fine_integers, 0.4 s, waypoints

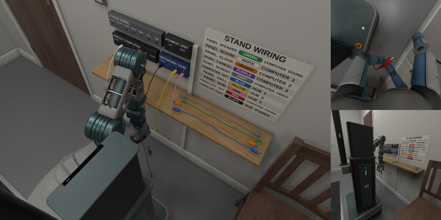R 68 -360 601, 0 0 -100, -34 -94 0, 6, tips 0 -15 153, 97 0 156, 0 10 152, -97 0 156. Base. Camera -399 66 1693, 35 -50 -80, -82 -58 0
6821,-35955,60111,30913,-5434,16,570,0,-1473,15319,9710,0,15626,0,997,15203,-9694,0,15583,0,0,0

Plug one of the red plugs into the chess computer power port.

6820,-35955,60122,30913,-5433,12,0,0,98,14353,9701,0,15633,0,-1136,13760,-9781,0,15590,-16,0,0
